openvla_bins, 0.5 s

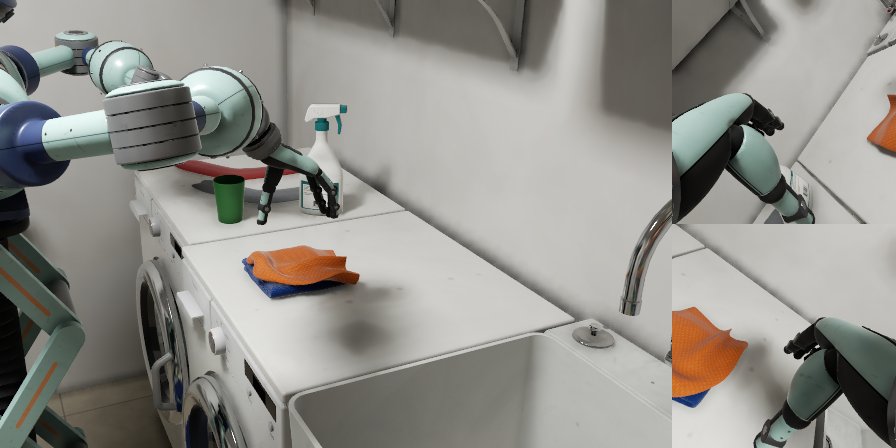R -69 -19 1262, -1 93 38, 90 -15 40, 96, tips 15 -12 123, 21 104 125, 4 107 126, -13 107 122. L -209 -173 1574, 44 71 55, -90 38 23, 96, tips 15 12 123, 21 -104 125, 4 -106 126, -12 -107 122. Camera 656, 2 -93 -37

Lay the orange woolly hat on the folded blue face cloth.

done
